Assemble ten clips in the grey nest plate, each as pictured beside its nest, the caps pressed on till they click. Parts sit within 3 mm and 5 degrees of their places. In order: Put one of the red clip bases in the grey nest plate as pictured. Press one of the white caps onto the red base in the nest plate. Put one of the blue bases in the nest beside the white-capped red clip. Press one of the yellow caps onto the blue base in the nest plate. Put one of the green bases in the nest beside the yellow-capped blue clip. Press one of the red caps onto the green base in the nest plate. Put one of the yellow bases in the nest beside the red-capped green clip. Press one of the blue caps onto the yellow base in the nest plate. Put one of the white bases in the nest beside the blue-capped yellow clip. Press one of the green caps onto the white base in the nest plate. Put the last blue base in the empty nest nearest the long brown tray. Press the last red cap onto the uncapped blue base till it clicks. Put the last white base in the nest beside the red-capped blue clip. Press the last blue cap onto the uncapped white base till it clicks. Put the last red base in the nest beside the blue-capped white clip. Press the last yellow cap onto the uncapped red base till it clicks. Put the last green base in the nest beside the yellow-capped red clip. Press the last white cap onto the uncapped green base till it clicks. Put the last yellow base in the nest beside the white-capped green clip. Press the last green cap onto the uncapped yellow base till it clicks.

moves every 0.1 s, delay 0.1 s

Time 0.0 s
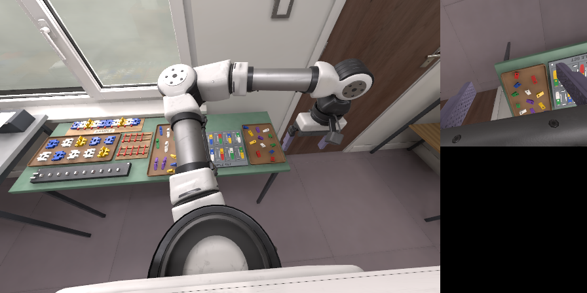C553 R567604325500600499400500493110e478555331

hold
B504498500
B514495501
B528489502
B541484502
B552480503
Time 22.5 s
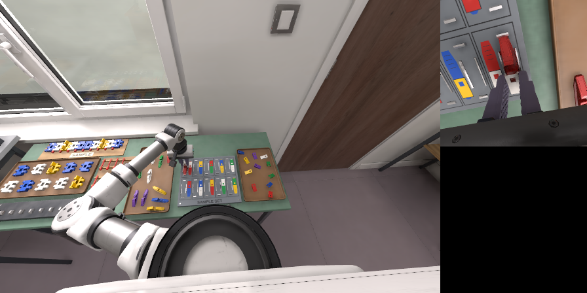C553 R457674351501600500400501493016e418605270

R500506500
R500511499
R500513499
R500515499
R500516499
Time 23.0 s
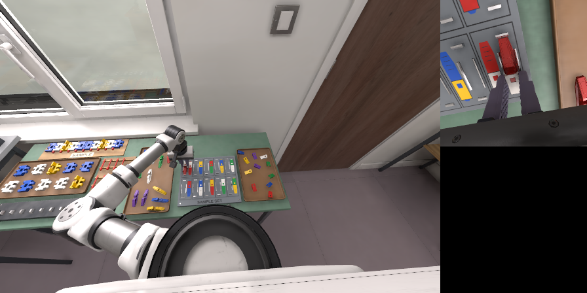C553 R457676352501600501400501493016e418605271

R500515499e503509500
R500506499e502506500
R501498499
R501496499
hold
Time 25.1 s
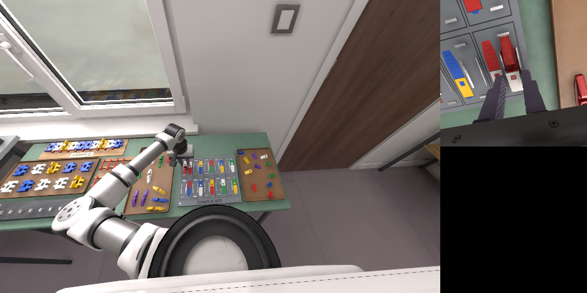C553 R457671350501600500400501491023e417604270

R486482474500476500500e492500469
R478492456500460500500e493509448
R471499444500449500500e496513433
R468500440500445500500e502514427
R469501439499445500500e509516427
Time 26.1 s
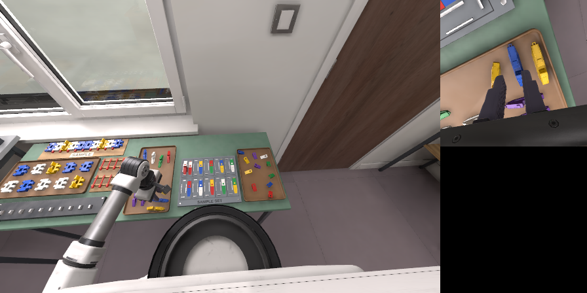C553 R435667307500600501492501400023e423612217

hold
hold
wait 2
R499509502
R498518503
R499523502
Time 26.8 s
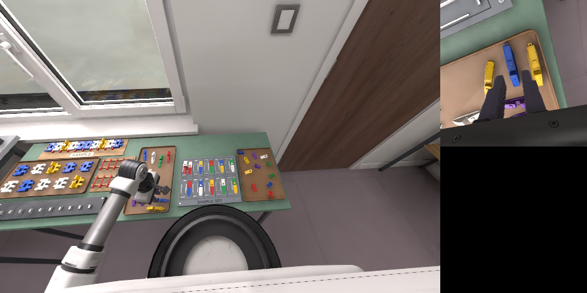C553 R434669307500600500493500400023e423613217

R500521501e505510500
R500515500
R500509500
hold
hold
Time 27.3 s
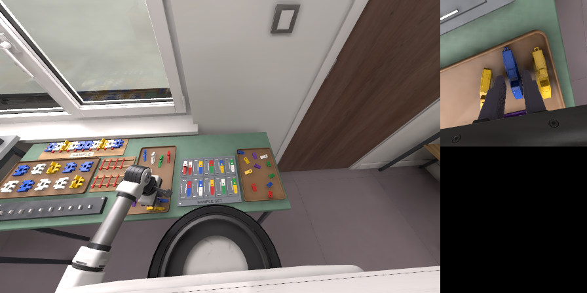C553 R434677307500600500493500400023e424616217

R500500500
hold
hold
R500500500500500500477
hold
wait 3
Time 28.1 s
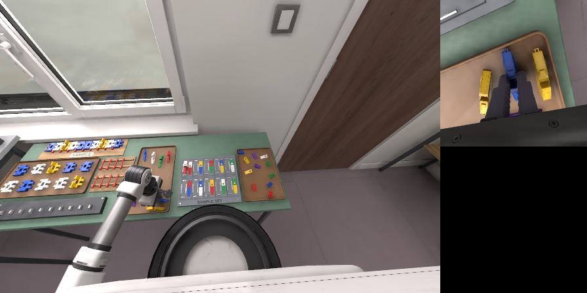C553 R434677307500600500493500400011e424616217

hold
R500495500
R500485500
R503477503500496500500
R508474509500490500500e496500511
R518479520500477500500e498512524
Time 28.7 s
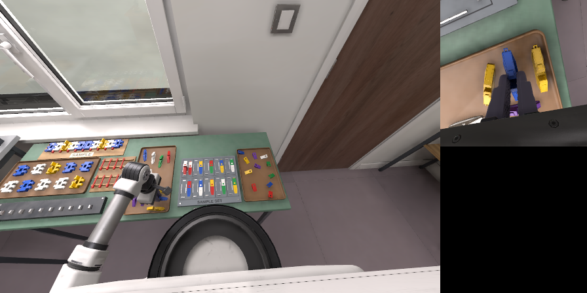C553 R436670308500600500499500400011e423614219

R529489532500463500500e502525540
R536497540500452500500e502525551
R539500543501448500500e494504557
R539500544501447501500e486484558
R539500544501447501500e489480560
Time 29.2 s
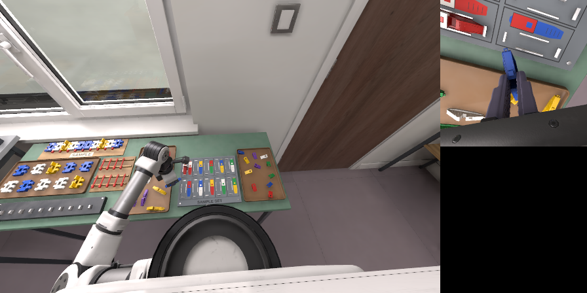C553 R452667327500600500570500429011e420618244

R539500544501447500500e499491559
R539499543502447500500e508499557
R534502537502455500500e513507546
R524507526501468500500e514511531
R512508514501482500500
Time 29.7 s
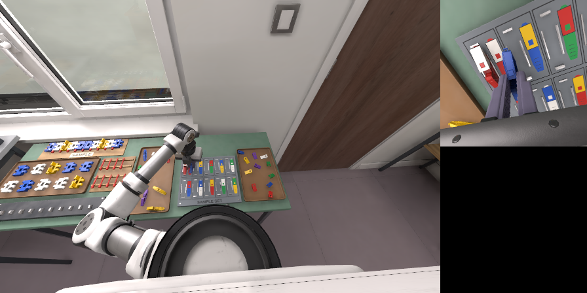C553 R470668346500600500600500500011e424618270

R505505506501492500500
R501501501
hold
hold
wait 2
R500505500500500499500
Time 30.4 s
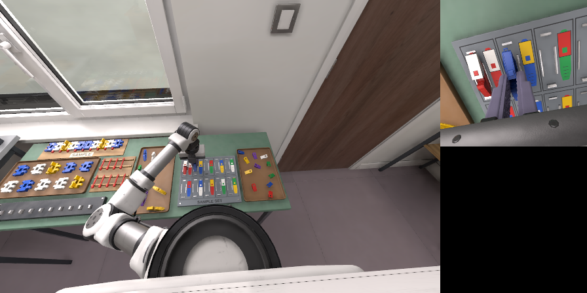C553 R471669348500600500600500507011e425619271

R501511500
R500515500
R500514500
R499511500
R500507500
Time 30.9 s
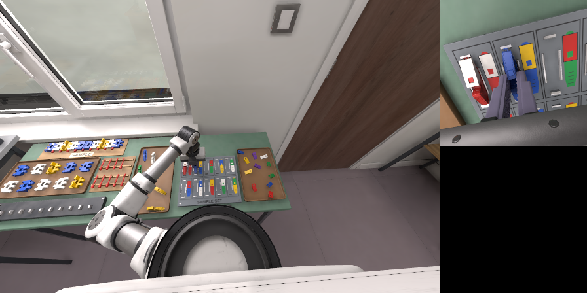C553 R471675348501600500600499507011e426622269

R500503500
hold
hold
R500502500500500500518
hold
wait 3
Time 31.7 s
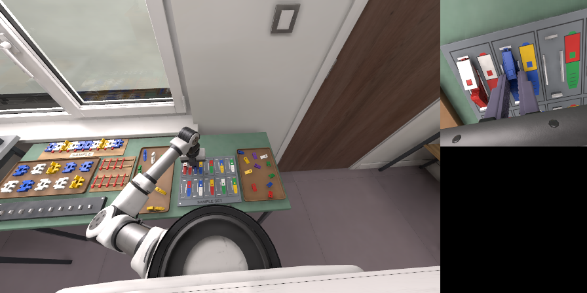C553 R471676348501600500600499507027e426622270

hold
R500494500
R500485500
R504478501500504500500
R510476502500511500500
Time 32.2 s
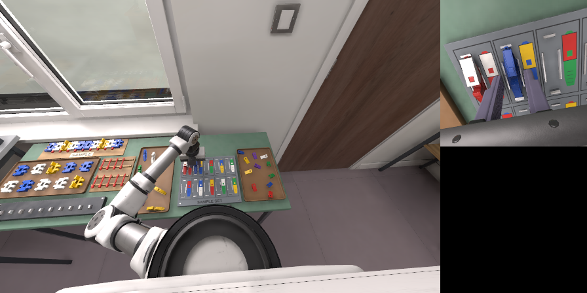C553 R471671348501600500600499506029e425620270

R521482505499524500500e501489520
R535491507498540500500e505487531
R546498508497552501500e510484541
R549500509498557501500e513482544
R549500509498557501500e517482544
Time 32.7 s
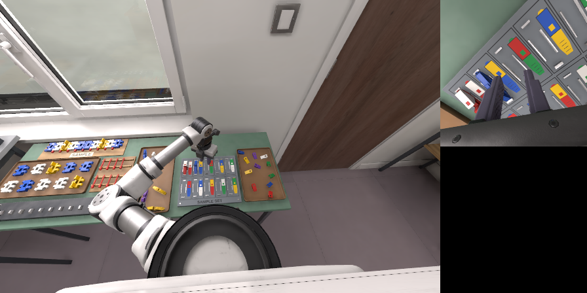C553 R489666351499600497580499440029e428612287

R548500509498556502500e521483544
R548499509499556502500e524482543
R549500509499557502500e526482541
R548499510500557502500e528483538
R548500509500556502500e530484535
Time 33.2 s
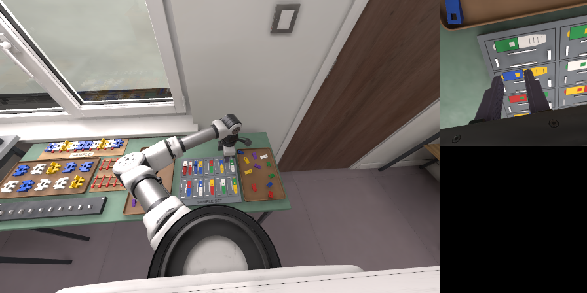C553 R513666356493600500493499400029e440603308

R548500509501556502500e531485532
R549499509501557502500e532486529
R542501508501549501500
R529504505501535501500
R515505503501519500500
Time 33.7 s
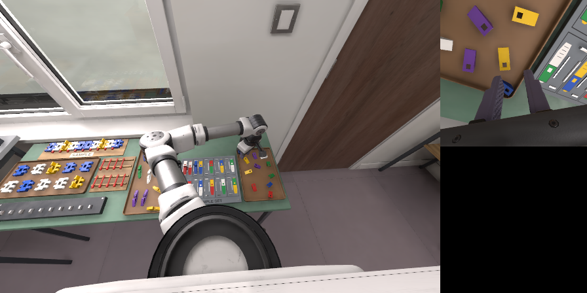C553 R534667359494600507420499440029e455597322

R507503501501508500500
hold
R500500500500500500500
hold
R499501500
R499509500
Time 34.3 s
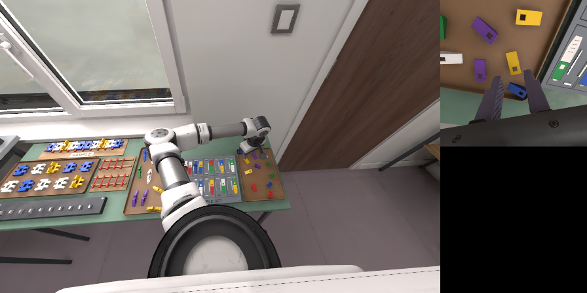C553 R536668360494599509416500446029e456597322

R498518499
R499523499500500499500
R499522500
R500515500
R500509500
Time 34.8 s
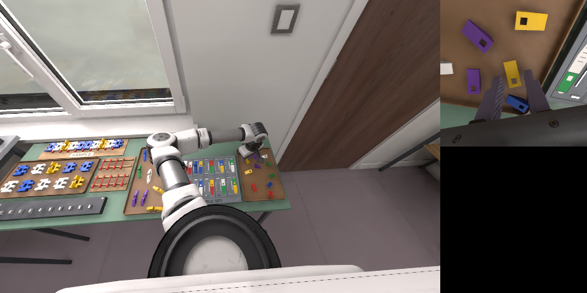C553 R535677359495600508416501446029e456601321

hold
hold
hold
R500500500500500500471
hold
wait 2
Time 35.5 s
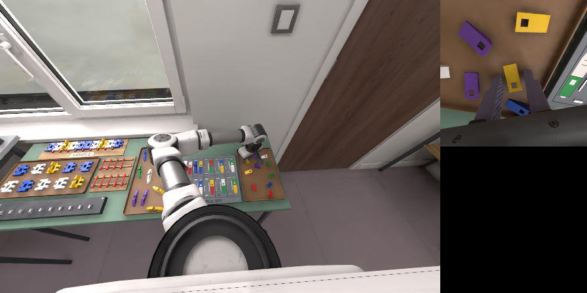C553 R535678359495600508416501446016e456601321

hold
hold
R500498500
R500490500
R499481500500499500500
R494475499500492500500e493493498
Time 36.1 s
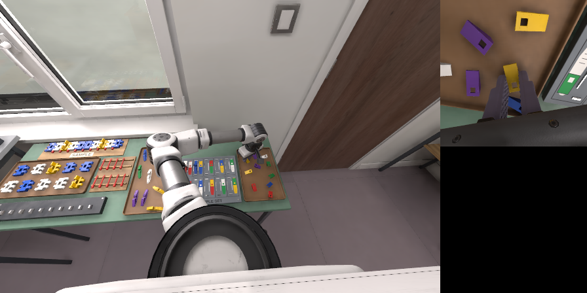C553 R535675359495600509416501446016e456599321

R486474498499483500500
R472481497499467499500
R459489496499453498500
R452496495499445498500e469514472
R451499494499444498500e470517469
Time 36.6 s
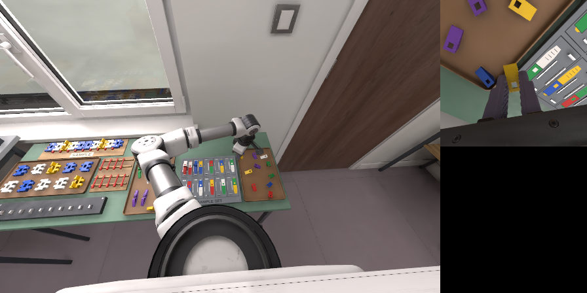C553 R520666358494600503463501407016e445601313

R452501494500444498500e472517467
R452501494500444498500e473515465
R451501494501443498500e475515463
R451501494501443498500e478517461
R452500495501443498500e481518461
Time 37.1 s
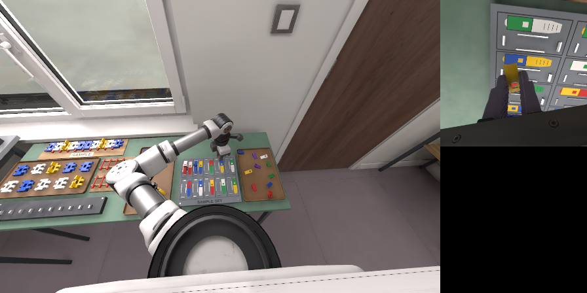C553 R496666355497600498557500418016e432609295

R452501494501444499500e484517461
R452503494502444500500e488518462
R454506494502446500500
R465508496502458500500
R477509498501473500500
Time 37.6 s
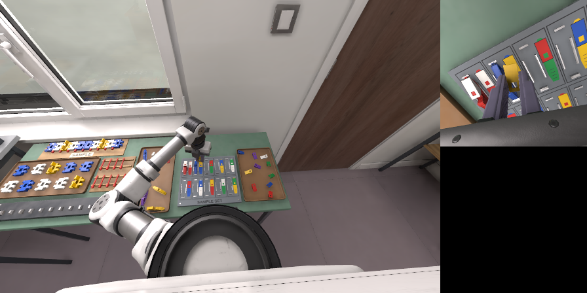C553 R473668352500600499600500496016e426618277

R490507499501487501500
hold
R500501500500500500500
R500500500
hold
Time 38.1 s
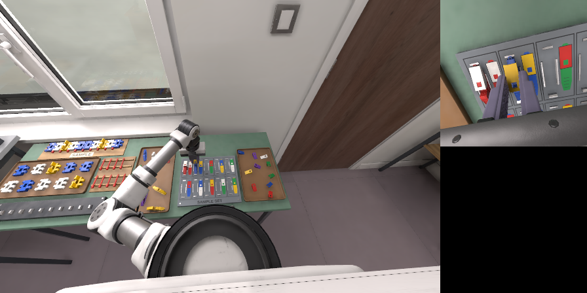C553 R471670352500600500600500508016e426619274

R500502500
R500506500500501499500
R500509500
R500510500500500499500
R500508500
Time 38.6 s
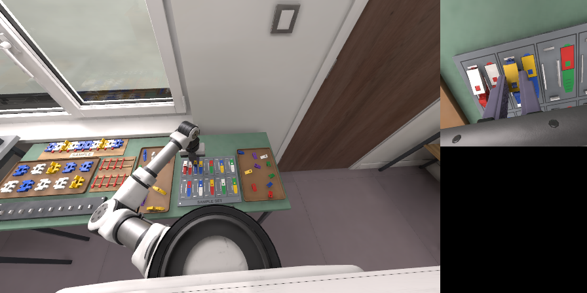C553 R471673352501600500600499507016e426620274

hold
hold
hold
R500505500
R499510500
R499513500
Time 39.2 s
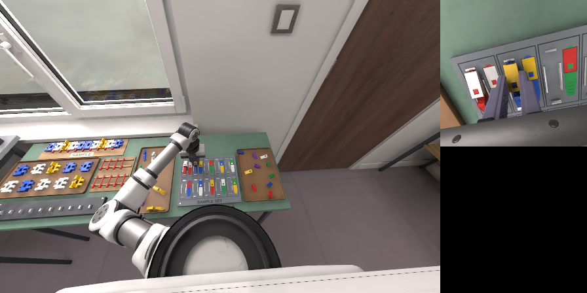C553 R471675352501600500600499507016e427621273

R500515500
R500516500
R500514500
R500506500
R500498500e501502500
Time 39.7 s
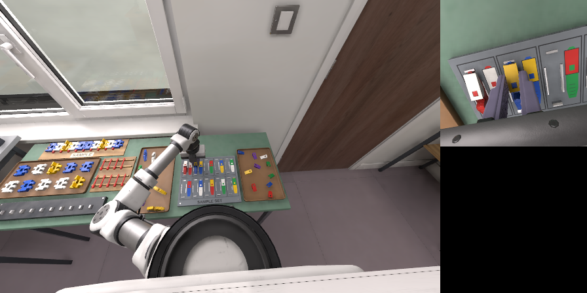C553 R470675353501600500600499507016e427621274

R500496500
hold
hold
hold
hold
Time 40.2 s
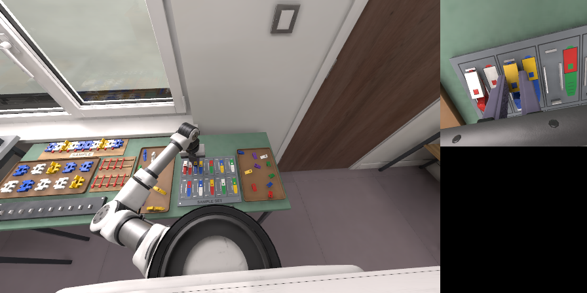C553 R470674352501600500600499507016e427621273

R500503500
R500506500
hold
hold
R500502500500500500510
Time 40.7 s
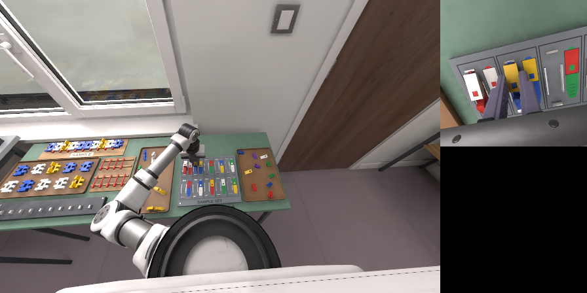C553 R470675352501600500600499507016e427622273

R500502500500500500507
hold
hold
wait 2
R500499500
R500491500
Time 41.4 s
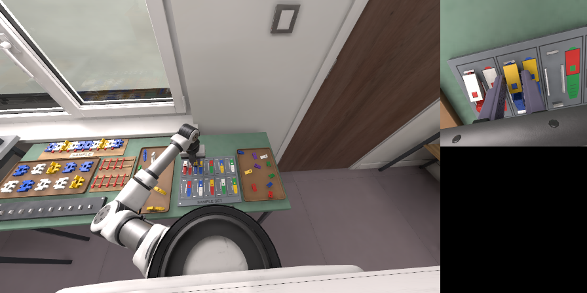C553 R470676352501600500600499507023e427622273

R499481500
R492476501
R481478503
R463487505500501500500
R447495508500503500500
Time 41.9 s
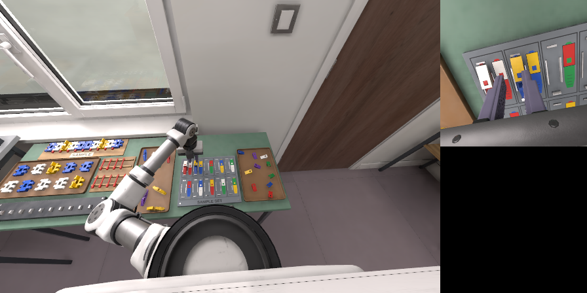C553 R465667353501600500600499507023e424616273

R438499508500503500500e490488488
R436500508500503501500e492489491
R437500508500503501500e493489494
R440500509500503501500e494488498
R454501506500502501500
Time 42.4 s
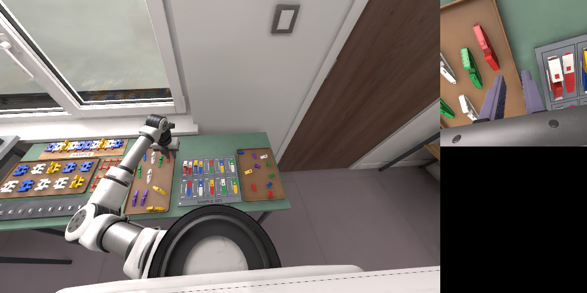C553 R435666357501600500600499501023e420610269

R470502504
R486502502500501501500
hold
hold
hold
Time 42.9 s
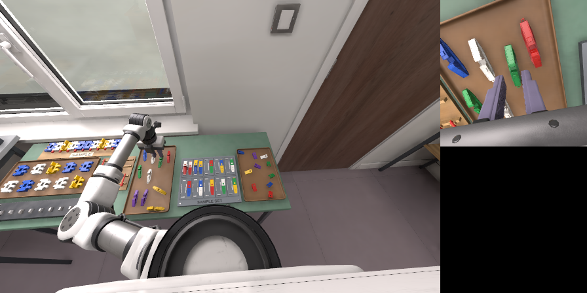C553 R424667358500600500600500499023e419608269

hold
R500509500
R499518500
R499524500
R500522500
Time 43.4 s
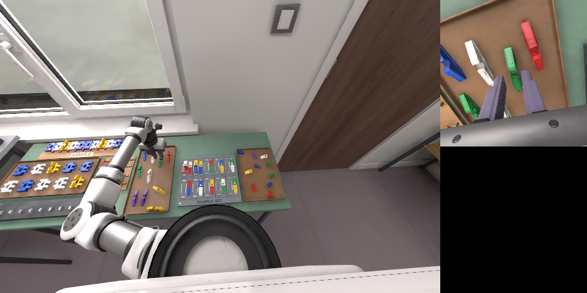C553 R423673358500600500600500499023e420610269

R500516500
R500508500
R500503500
hold
hold
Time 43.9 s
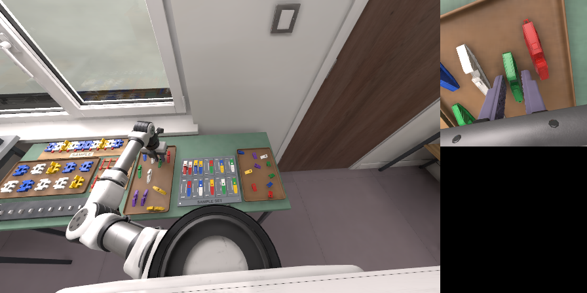C553 R423677358500600500600500500023e421612269

hold
R500500500501500499477
hold
R500500500500500500500
hold
hold
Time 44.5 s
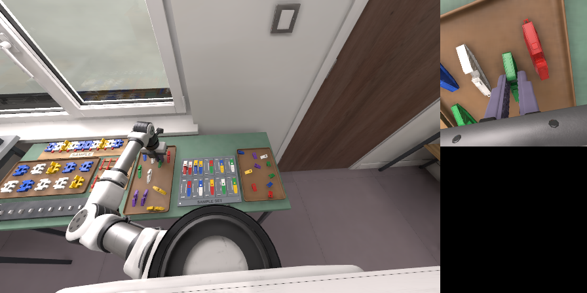C553 R424677358500600500600500499011e421612269

hold
R500495500
R500485500
R503477500500504500500
R508474499500510500500
R517478497500524500500e496491499
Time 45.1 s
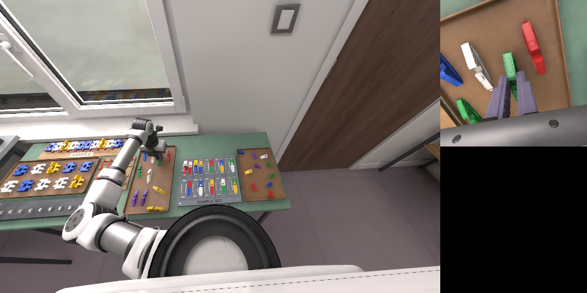C553 R424671358500600500600500496010e419609269

R528487495499541500500e497492499
R536496494499553500500e497492500
R539500493499556500500e497491502
R539500493499556499500e498492504
R539500494499557500500e499491506
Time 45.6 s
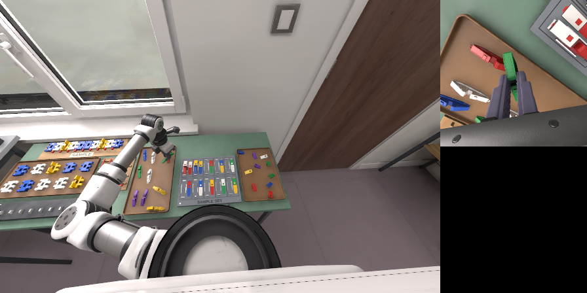C553 R440666356500600500568500427010e418605269

R539500494499557500500e499490508
R540501493499557500500e500489511
R539500493499557500500e500488512
R539500494499557500500e502489515
R539500494499557500500e503490516
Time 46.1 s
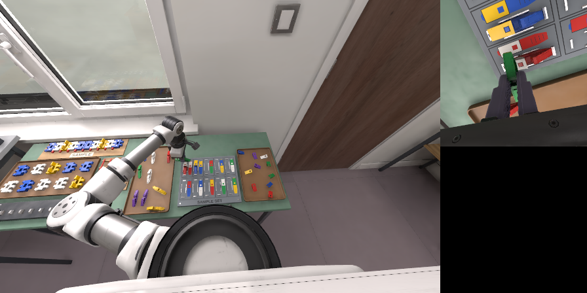C553 R460666352499600500475500403010e418599274

R540500494499557500500e504490518
R539500493499557500500e505490519
R539501493499557500500e506490520
R533503494500549500500e506493517
R524507496500535500500
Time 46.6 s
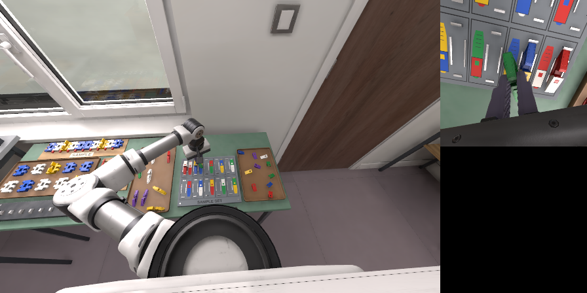C553 R479667349499600500405499468010e420594284

R513508498500520499500
R505504500
R501501500
R501500500500500500500
hold
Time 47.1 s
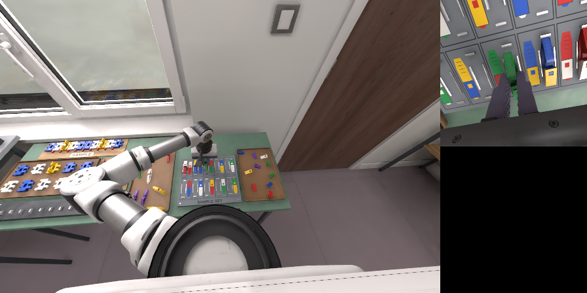C553 R484669348500600501400500493010e421594286

R500501500
R499506500499500500500
R500512499498500499500
R500515499
R500514500
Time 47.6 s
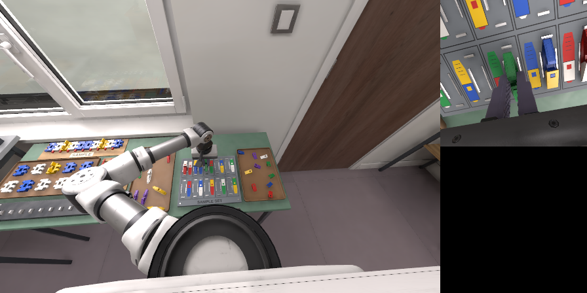C553 R485672348501600499400501493010e422596286

R500511500
R500507500
hold
hold
R500503500500499500518
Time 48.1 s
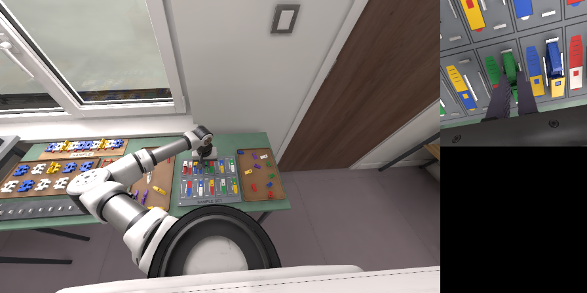C553 R485675348501600499400501493010e422597286

hold
hold
hold
hold
hold
R500494500
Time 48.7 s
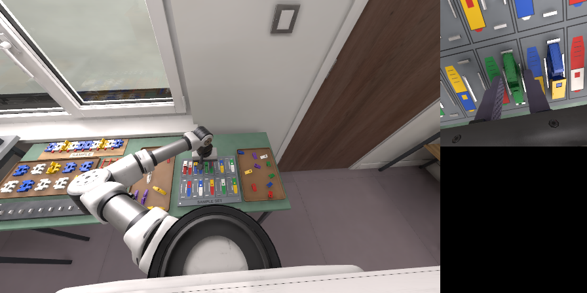C553 R485676348501600499400501492029e422598286

R500485500
R504478498
R512477495501500500500e500495502
R527483488502498500500
R544492481503496500500
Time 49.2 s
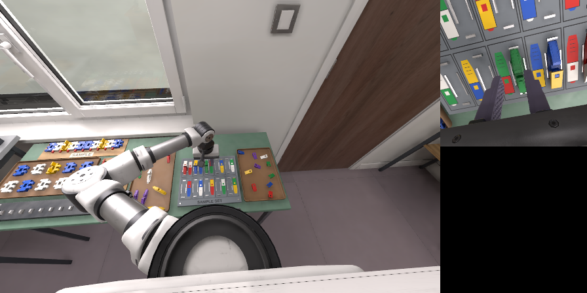C553 R489667346501600501400501491029e422595287

R556498475503495501500
R561501473503495501500e522515529
R561501473503495500500e528518532
R561500473503495500500e533520534
R561500473503495501500e540520537
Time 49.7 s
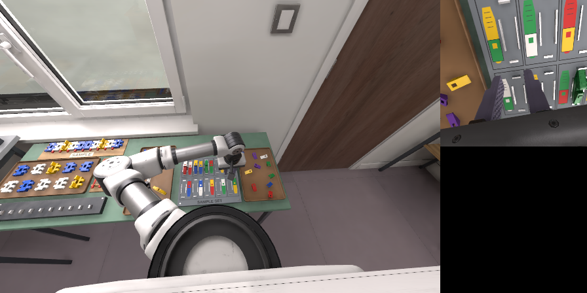C553 R519666333499600506402500482029e434602302

R561500472503495501500e547521537
R552502476503496500500
R537504483502497500500
R520505491
hold
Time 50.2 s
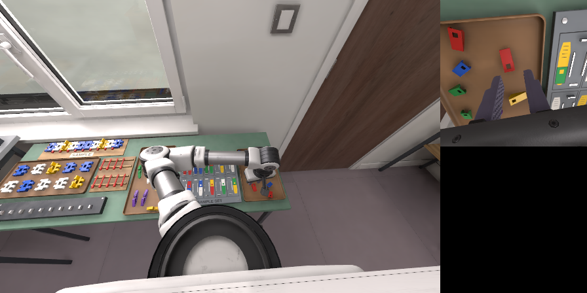C553 R541668323497600509403500476029e452609315

hold
hold
hold
R500509500
R500517499
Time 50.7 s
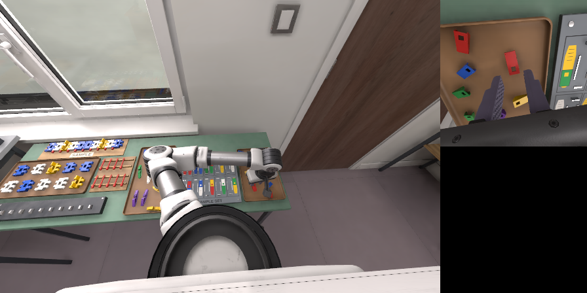C553 R541669323498600509403500476029e452610315

R500522499e500510495
R499521500
R500516500
R500509500
hold
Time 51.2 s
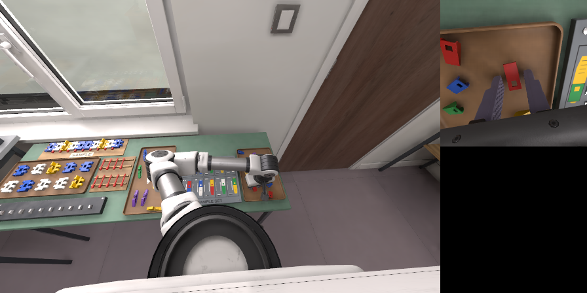C553 R541678322498600509403500476029e453613314

hold
hold
R500500500501500500471
hold
R500500500500500500500
hold
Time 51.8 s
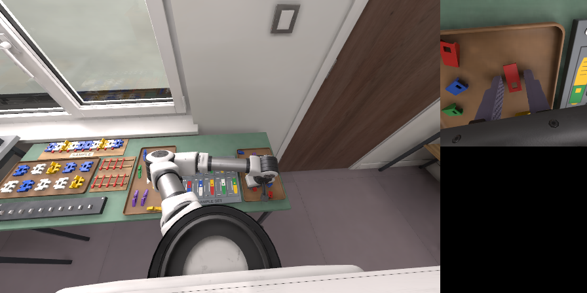C553 R541678322498599510403500476029e453613314

hold
hold
R500495500
R500486500
R498477501500496500500
